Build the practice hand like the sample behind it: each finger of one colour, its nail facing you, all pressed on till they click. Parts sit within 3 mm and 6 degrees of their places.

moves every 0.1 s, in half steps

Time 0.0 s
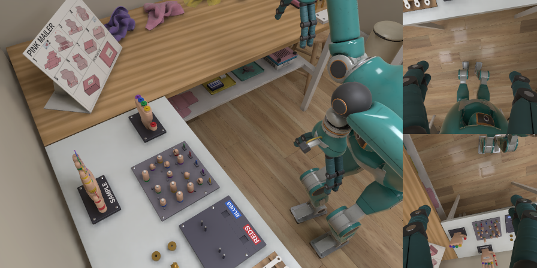C552 R567622443499600500539500408126t500425646i512574647m488574647e605600497 L575665357499600501462499593126t500575645i512426647m488426647e620620298

hold
R500494500 L500494500e494506499
R502482500e502484500 L500482500e486510497
R504466501500500502500e504470501 L500466500500500502500e484502498
R502454500e504460499 L500452500e485492500
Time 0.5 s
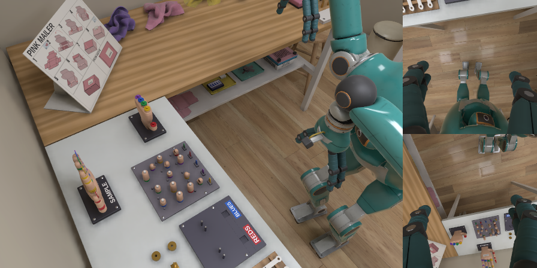C552 R567616443498600499539500408126t500425646i512574647m488574647e606596497 L575659357499600501462499593126t500575645i512426647m488426647e618621297

R502444500e506454493 L502442500e486486505
R502450500e505456495 L502450500e492480506
R502458500e505458497 L500458500e495476505
R500462502e504460501 L500462500e497474505
R500462500e504458501 L500462500e499472504
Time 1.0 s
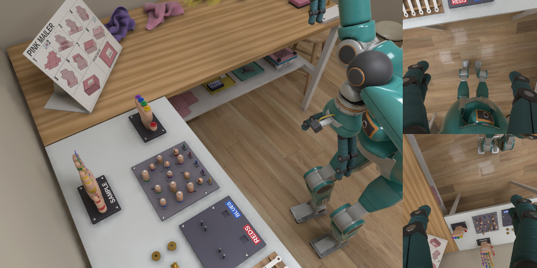C552 R568604443499600500539500408126t500425646i512574647m488574647e607584495 L576646357499600501462499593126t500575645i512426647m488426647e616615299

R500460500e504456499 L500460500e499474506
R498462500e504456499 L498462500e499476506
R496474499e503458503 L498476500e499482504
R494492499500500498500e499472504 L498494500e496498501
R494502499 L498504500e496506501
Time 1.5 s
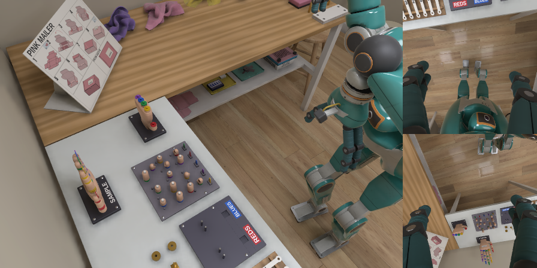C552 R567597443500600500539500408126t500425646i512574647m488574647e608573496 L575640357499600501462499593126t500575645i512426647m488426647e616610300

Le496508501
hold
L501494502500500500500
hold
B504498501
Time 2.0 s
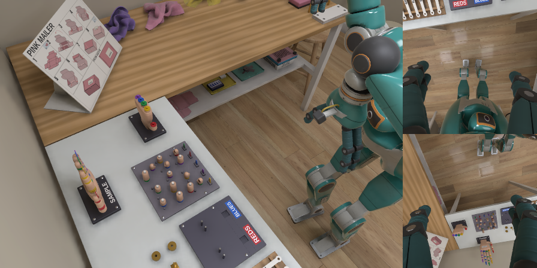C552 R567597443499600500539500408126t500425646i512574647m488574647e608573496 L575640357499600501462499593126t500575645i512426647m488426647e615611300

L500500500 B513494502
B525488504
B535483506
B544479507
B550475508
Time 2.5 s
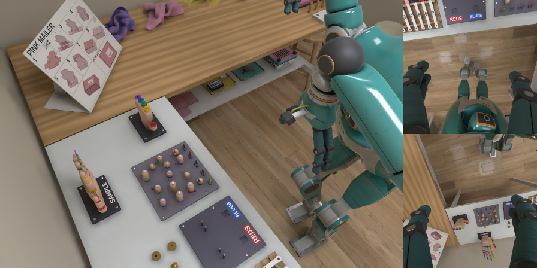C552 R547597442499600500540500409126t500425646i512574647m488574647e590573495 L557640356499600501460499592126t500575645i512426647m488426647e601611300

B555473509
B557473509
B557473509
B555474509
B551475509
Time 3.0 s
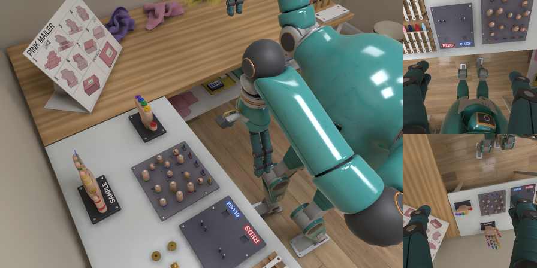C552 R515597439499600500543500410126t500425646i512574647m488574647e553573494 L527640354499600501458499591126t500575645i512426647m488426647e571611299

B543479507
B535483506
B526487504
B516492503
hold
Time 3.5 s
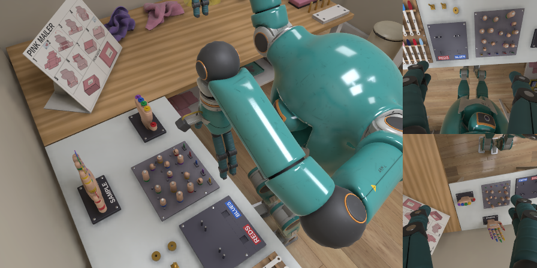C552 R493597438500600500545500411126t500425646i512574647m488574647e532573493 L508640353500600501456499590126t500575645i512426647m488426647e553611299

hold
hold
hold
hold
hold
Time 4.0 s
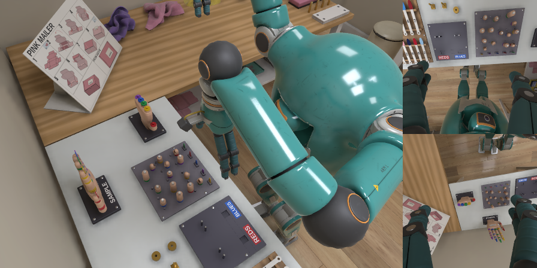C552 R495597438499600500545500411126t500425646i512574647m488574647e532573493 L509640353499600501456499590126t500575645i512426647m488426647e554611299

hold
hold
hold
hold
L520500468e535482474
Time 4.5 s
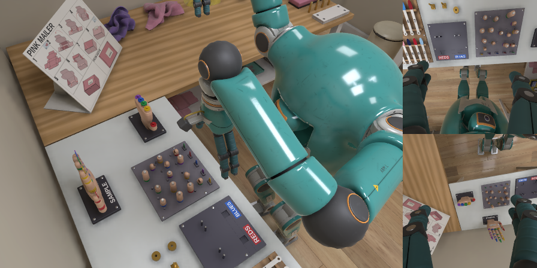C552 R495597438499600500545500411126t500425646i512574647m488574647e532573493 L509640353499600501456499590126t500575645i512426647m488426647e553611299

L543500435e577464447
L555498421e599456442
L554500423e597464452
L550500424e587486458
L548500423500500498500e580504460
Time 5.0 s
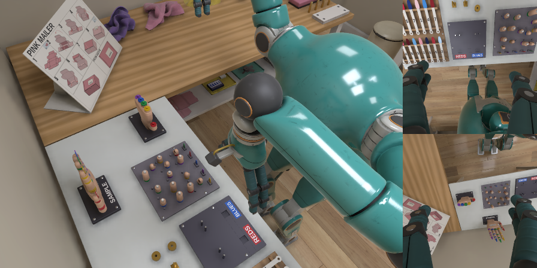C552 R495597438500600500545500411126t500425646i512574647m488574647e532573493 L523640331499600501456499590126t500575645i512426647m488426647e577603285

L550500424e575512465
L550498424e576512470
L552500424e577514474
L547500429e571512481
L528500455
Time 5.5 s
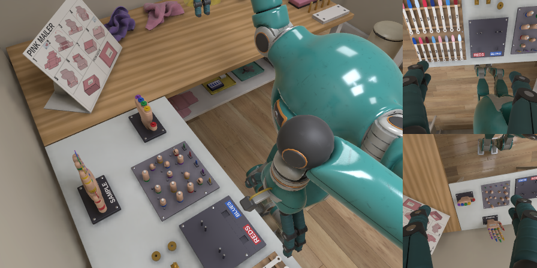C552 R495597437499600500545500411126t500425646i512574647m488574647e532573493 L536640311499600501456499590126t500575645i512426647m488426647e598607277

L510500486
hold
hold
hold
R500500502
R497500505498502501500
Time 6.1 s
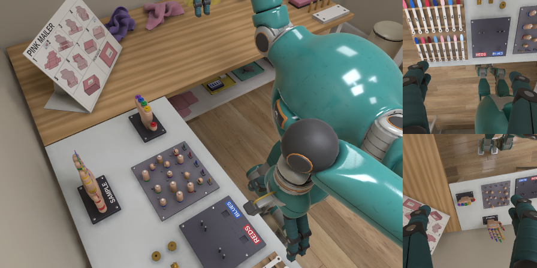C552 R495597438499600500545500411126t500425646i512574647m488574647e532573493 L537640310499600501456499590126t500575645i512426647m488426647e600607277

R493502513496504501500
R491504520494504500500e503510521
R487508528493504502500e505512528
R484510531491506504500e504518534
R481514534489508501500e500524539
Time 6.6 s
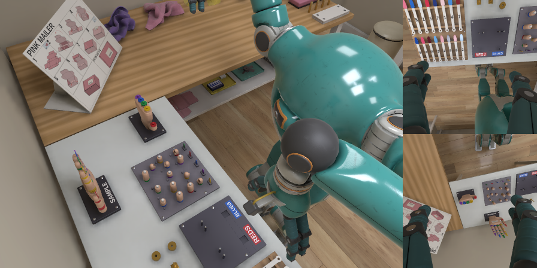C552 R492599443497600493541495409126t500425646i512574647m488574647e532577500 L537640311499600501456499590126t500575645i512426647m488426647e600607277

R478518538487508501500e498530543
R476524537487506503500e497534547
R474530537485506500500e493540546
R473536532484504500500e489546545
R471544524484502500500e483552543
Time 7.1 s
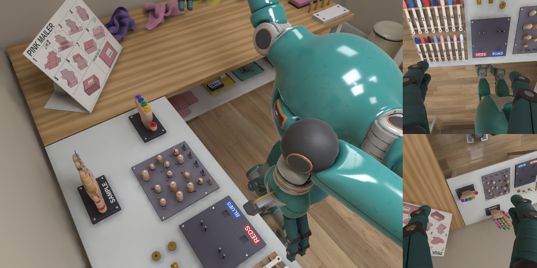C552 R485606453496598480536483408126t500425646i512574647m488574647e531587512 L537640311499600501456499590126t500575645i512426647m488426647e600607277

R471550515484500498500e476554539
R472554503484498496500e469558531
R474558489484494496500e463560524
R475560475486490499500e457560516
R480560458486486499500e451558506
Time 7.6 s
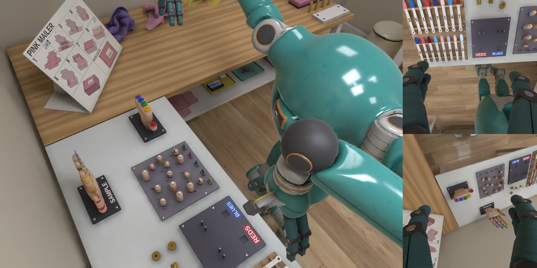C552 R477620452499594465539468414126t500425646i512574647m488574647e522603520 L537640311499600501456499590126t500575645i512426647m488426647e600607277

R486560443488482497500e446556495
R493556430490480500500e442550483
R502552420491476502500e440544477
R513546406493472504500e435536463
R522542404497470503500e437524453
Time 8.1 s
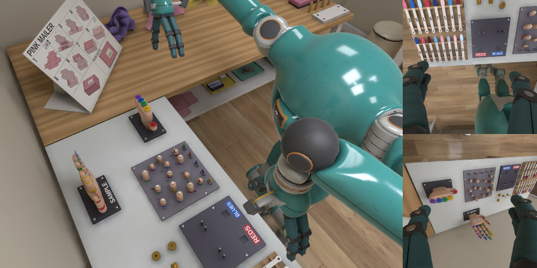C552 R477635432507590457555461427126t500425646i512574647m488574647e505616515 L537640311499600501456499590126t500575645i512426647m488426647e600607277

R530536404499470506500e443510447
R534532405503476505500e443506438
R536536412511488499500e444500428
R535538420518500492500e446498420
R533538428522508493500e453492416
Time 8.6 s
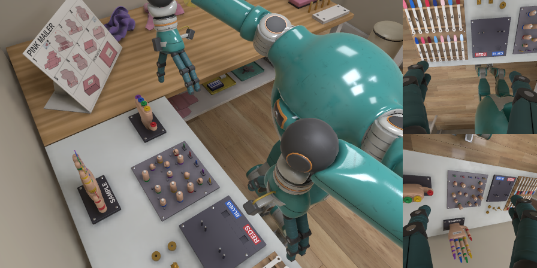C552 R486645408515593466567465434126t500425646i512574647m488574647e489618496 L537640311499600501456499590126t500575645i512426647m488426647e600607277

R533536436524512496500e462484412
R533530442524512502500e471478417
R529526452523510506500e480474423
R527524459523510508500e487472427
R523522467520510509500e494472435
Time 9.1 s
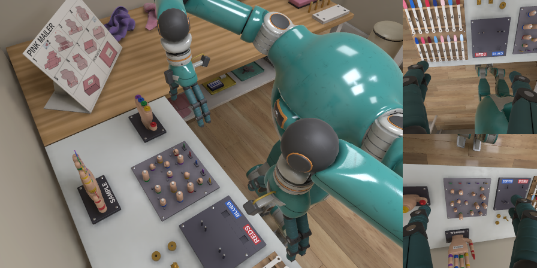C552 R494654393511599487559483421126t500425646i512574647m488574647e482612474 L537640311499600501456499590126t500575645i512426647m488426647e600607277

R521520474516508510500e498478444
R516514479514506512500e502476453
R512510484510506511500e501484461
R509508490508506508500e503486472
R506506493e502490482
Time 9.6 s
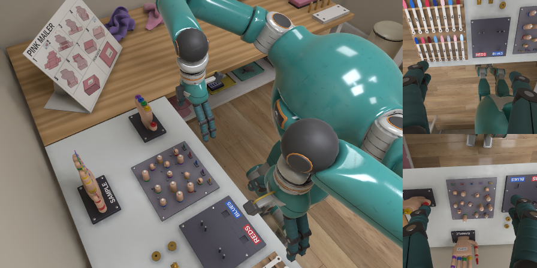C552 R498658388501600499555499416126t500425646i512574647m488574647e482606461 L537640311499600501456499590126t500575645i512426647m488426647e600607277

R503502497501500502500
hold
R500502500
hold
hold
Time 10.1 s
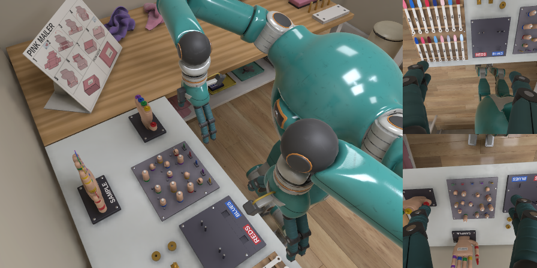C552 R498658388500600500555500416126t500425646i512574647m488574647e482606460 L537640311499600501456499590126t500575645i512426647m488426647e600607277

R500510500
R500524502
R500546502
R500562500
R502574500
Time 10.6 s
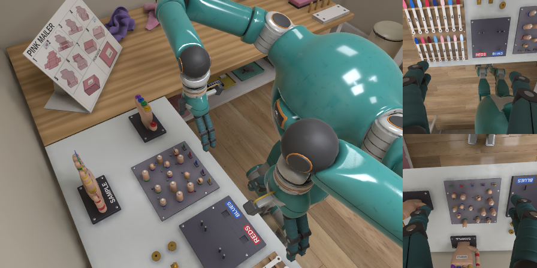C552 R498670388500600500555500416126t500425646i512574647m488574647e481610460 L537640311499600501456499590126t500575645i512426647m488426647e600607277

R500580502
R500574502
R500558500
R502532500500500500500
R500510500
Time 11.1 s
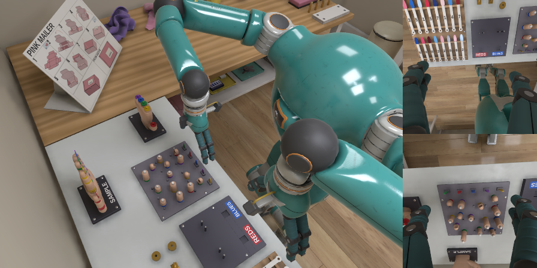C552 R499684388500600500555500416126t500425646i512574647m488574647e478618459 L537640311499600501456499590126t500575645i512426647m488426647e600607277

hold
R500500500
R500500498t500504500i500496500m500496500
R499498487t500512500i500488500m500488500
R496500474500498500500
R494508459500494500500t500510499i500490499m500490499e500502459
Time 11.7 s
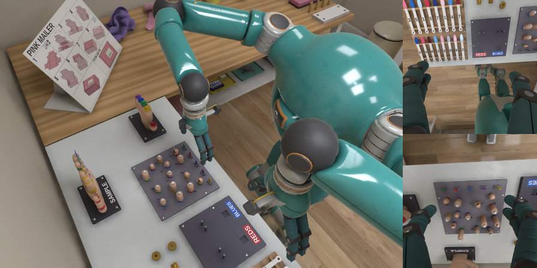C552 R498685384500600500555500417109t500436646i512562647m488562647e478619457 L537640311499600501456499590126t500575645i512426647m488426647e600607277

R489520446500490500500t500507499i500490499m500490499e502506445
R488530431500486500500t500506500i500489500m500489500e501522432
R488538425500484500500t500506500i500488500m500488500e504528427
R490542432500486500500t500506500i500487500m500487500
R491532444498490501500t500507500i500488500m500488500
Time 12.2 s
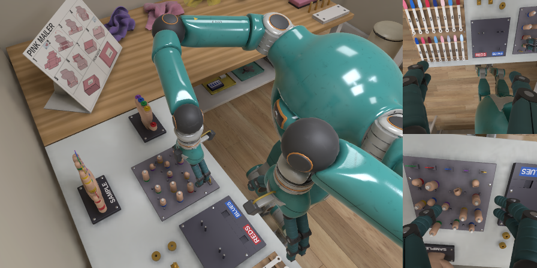C552 R495694366501600501565500424083t500446645i512545646m488545646e479624439 L537640310499600501456499590126t500575645i512426647m488426647e600607277

R495534470500494502500t500508500i500488500m500488500
R496524484t500509500i500488500m500488500
Rt500509500i500488500m500488500
R500504498t500509500i500488500m500488500
Rt500509500i500488500m500488500
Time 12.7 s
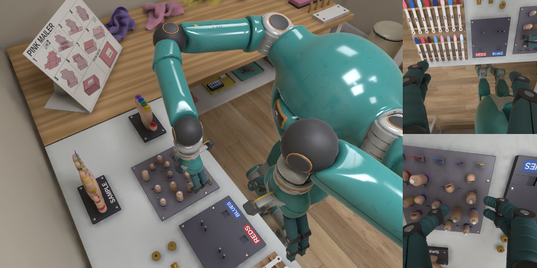C552 R494698363500600500567500425053t500458646i512528647m488528647e480627434 L537640311499600501456499590126t500575645i512426647m488426647e600607277

Rt500512500i500489500m500489500
Rt500512500i500495500m500495500
Rt500512500i500496500m500496500
Rt500512500
Rt500506498i500494498m500494498
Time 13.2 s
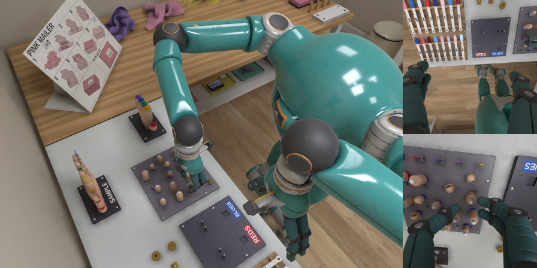C552 R495698363500600500567500425027t500476646i512520647m488520647e480627434 L537640311499600501456499590126t500575645i512426647m488426647e600607277

Rt500502500i500499500m500499500
Rt500506499i500496499m500496499
R500506502500498500500t500499501i500502501m500502501
R501516502t500504499i500497499m500497499
R502524500499498498500t500500501i500502501m500502501
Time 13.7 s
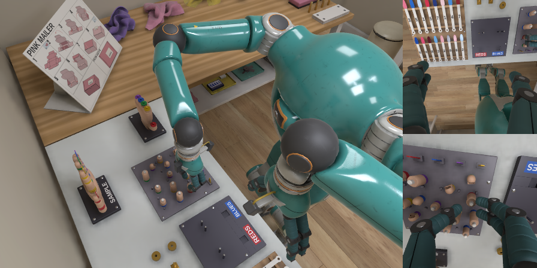C552 R495700363500600500567500426020t500479645i512517646m488517646e480628435 L537640311499600501456499590126t500575645i512426647m488426647e600607277

R500528500
R500528500500500500500t500500501
R500522500
R500512500
hold
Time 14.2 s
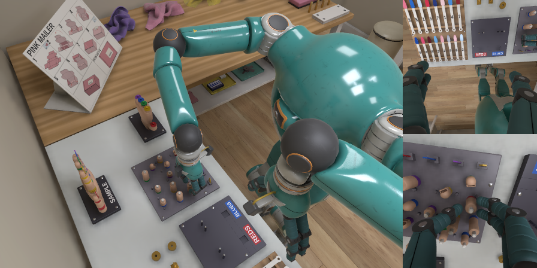C552 R495706363500600500568500426022t500480646i512519647m488519647e479632434 L537640311499600501456499590126t500575645i512426647m488426647e600607277

hold
Rt500502500i500498500m500498500
Rt500506500i500495500m500495500
Ri500494500m500494500
Rt500506500i500494500m500494500
Rt500501500i500494500m500494500
Rt500511496i500492497m500492497
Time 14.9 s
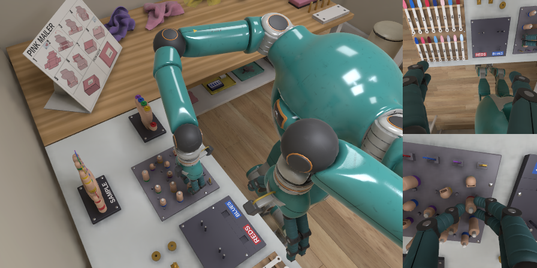C552 R495706363500600500568500426012t500484646i512514647m488514647e479632434 L537640311499600501456499590126t500575645i512426647m488426647e600607277

Rt500525487i500482491m500482491
Rt500537476i500473485m500473485
Rt500536475i500472484m500472484
R500490500t500536476i500471484m500472484
R500474502500498500500t500535477m500471484
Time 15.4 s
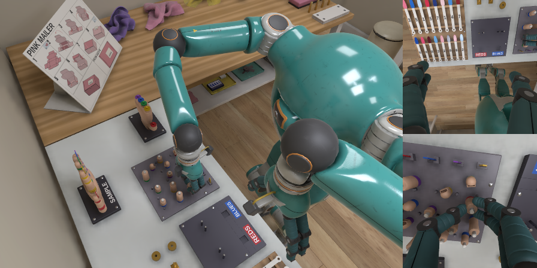C552 R495705363500600500568500426007t500488644i512512646m488512646e479631434 L537640311499600501456499590126t500575645i512426647m488426647e600607277

R490462516500490500500
R476456537500482498500
R463452559501470496500
R452452575501458496500
R446454583501448496500
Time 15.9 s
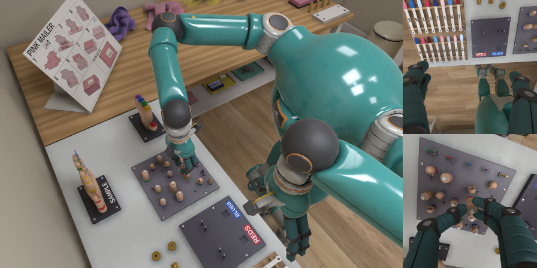C552 R487693375502600500582499443007t500488644i512512646m488512646e477625448 L537640311499600501456499590126t500575645i512426647m488426647e600607277

R445458587500442494500
R445462587500440494500
R445464587499440496500
R443468587499442496500e515484580
R443474589500448494500
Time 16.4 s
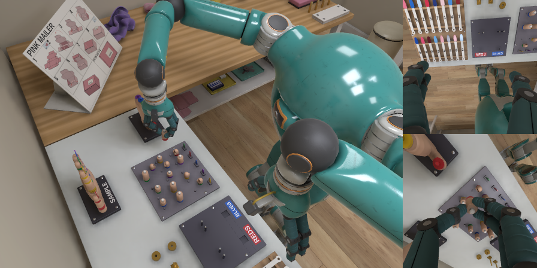C552 R472683399505600500600495495007t500488644i512512646m488512646e479621472 L537640311499600501456499590126t500575645i512426647m488426647e600607277

R449480580499458496500
R458490568499468498500
R470502546500478498500
R483514525500488498500
R493514511
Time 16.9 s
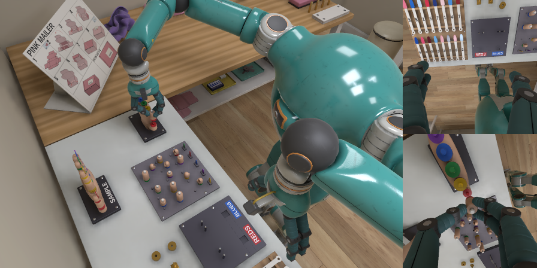C552 R462681415508600501597492521007t500488644i512512646m488512646e482622484 L537640311499600501456499590126t500575645i512426647m488426647e600607277

hold
R500502500501500502500
hold
hold
R498506501
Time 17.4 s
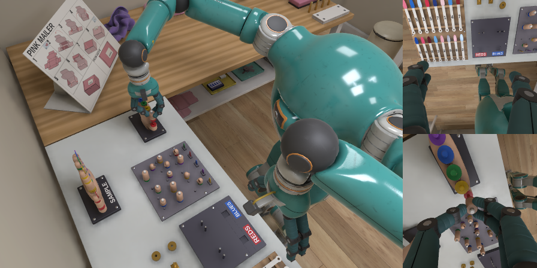C552 R461682415507600502597493521007t500488644i512512646m488512646e483622484 L537640311499600501456499590126t500575645i512426647m488426647e600607277

R495514503
R498516501
R500514500
R500510500
R500510500t500534478i500471483m500471483
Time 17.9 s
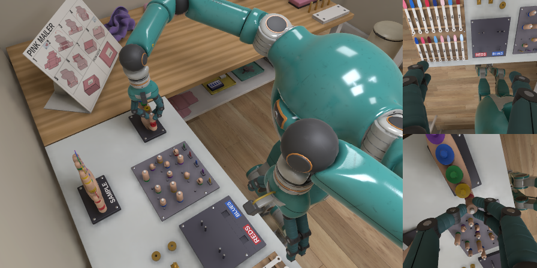C552 R461686416507600502597493521007t500488644i512512646m488512646e482623484 L537640311499600501456499590126t500575645i512426647m488426647e600607277

R500510500
R500510500
hold
R500502500
hold
hold
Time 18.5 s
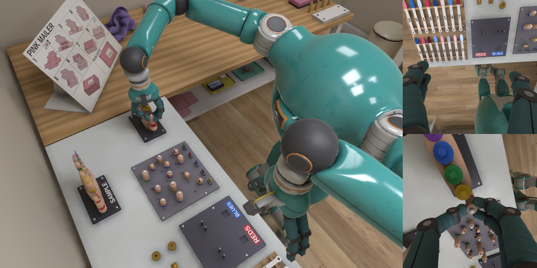C552 R461687416507600502597493521007t500488644i512512646m488512646e482624484 L537640311499600501456499590126t500575645i512426647m488426647e600607277

R500510500
R500520500
R500524500
R500530500
R500530500
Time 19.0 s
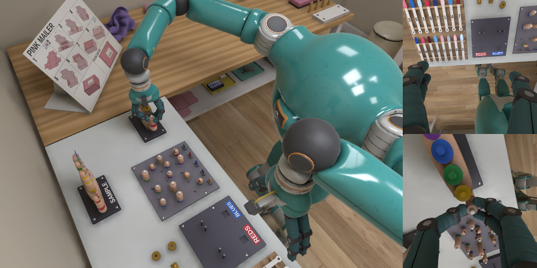C552 R461689416506600501597494521007t500488644i512512646m488512646e482625484 L537640311499600501456499590126t500575645i512426647m488426647e600607277

hold
R502518500
R502508500
R500500500
R500494498
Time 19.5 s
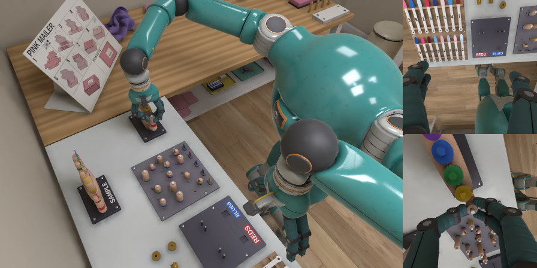C552 R461689416507600502597493521007t500488644i512512646m488512646e482625484 L537640311499600501456499590126t500575645i512426647m488426647e600607277

R500494498
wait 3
Rt500519491i500484494m500485494
Rt500500499i500499500m500499500
R500482498t500499500i500501500m500501500
R505468495498498500500t500498499i500502499m500502499
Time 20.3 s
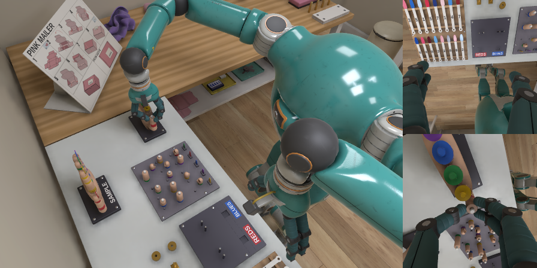C552 R461687415507600502597493522011t500486645i512515647m488514647e482624484 L537640311499600501456499590126t500575645i512426647m488426647e600607277

R520468478498494501500t500498499i500503499m500503499e500482492
R539488458500488502500t500496501m500504500e493486471
R556510440499480504500t500496501i500503500m500504500
R565528430499474504500t500496502i500502501m500503501
R568542426499470504500t500497501
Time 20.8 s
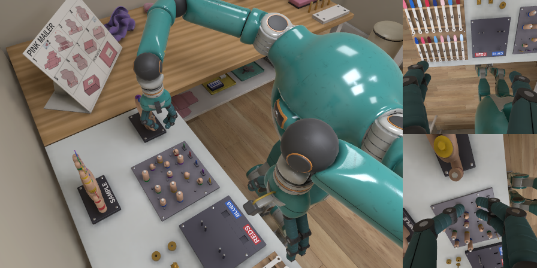C552 R472686403504600501593496536018t500482645i512518646m488518646e480623476 L537640311499600501456499590126t500575645i512426647m488426647e600607277

R565546430497470505500
R556546442497476503500
R542544455498484501500
R526538471500490502500
R514528487
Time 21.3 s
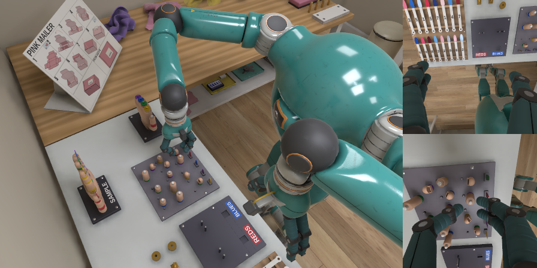C552 R485697389501600500585499553021t500480645i512518647m488519647e477630462 L537640311499600501456499590126t500575645i512426647m488426647e600607277

R505516495
hold
hold
hold
R497514503
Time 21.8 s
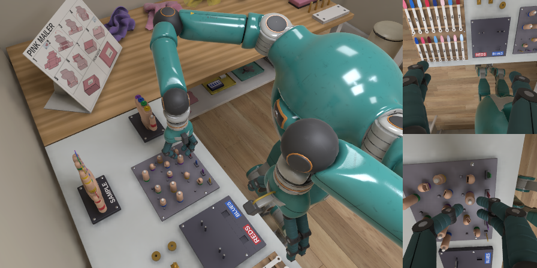C552 R486700388500600500585500553021t500480645i512518647m488519647e476631461 L537640311499600501456499590126t500575645i512426647m488426647e600607277

R495526503
R496530501
R498526500e499506498
R500516502
hold
